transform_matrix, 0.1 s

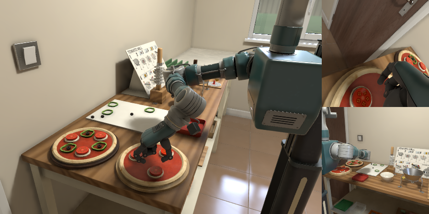R 386 186 54, 1 0 -100, 92 40 1, 30, tips 16 16 109, 16 78 110, 7 44 65, -10 42 57, -22 42 51. Base. Camera 257 728 507, 18 -89 -42, -97 -22 4
matrix: -0.400 0.917 0.007 0.386 0.917 0.400 0.000 0.186 -0.002 0.006 -1.000 0.054; gripper: 0.030; thumb: 0.016 0.016 0.109; index: 0.016 0.078 0.110; middle: 0.007 0.044 0.065; ring: -0.010 0.042 0.057; little: -0.022 0.042 0.051
base: 0.000 0.000 0.000

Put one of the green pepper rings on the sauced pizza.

matrix: -0.382 0.924 0.005 0.419 0.924 0.382 0.002 0.150 0.000 0.005 -1.000 0.065; gripper: 0.042; thumb: 0.015 0.007 0.119; index: 0.015 0.087 0.122; middle: 0.007 0.043 0.072; ring: -0.010 0.041 0.063; little: -0.021 0.039 0.057
